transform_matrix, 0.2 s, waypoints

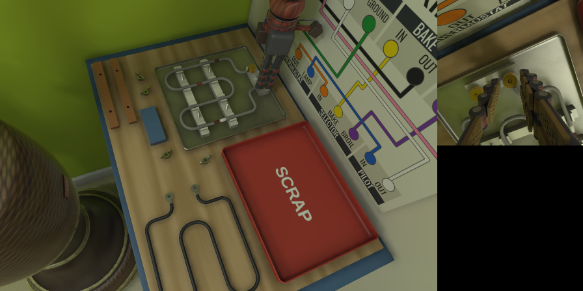R 776 121 79, 1 0 -100, -30 -95 0, 30. Camera 473 -305 651, 19 41 -89, 95 -30 7
matrix: 0.954 -0.300 0.010 0.776 -0.300 -0.954 0.000 0.121 0.010 -0.003 -1.000 0.079; gripper: 0.030

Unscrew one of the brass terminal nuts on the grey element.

matrix: 0.716 -0.698 0.008 0.776 -0.698 -0.716 0.000 0.121 0.006 -0.005 -1.000 0.078
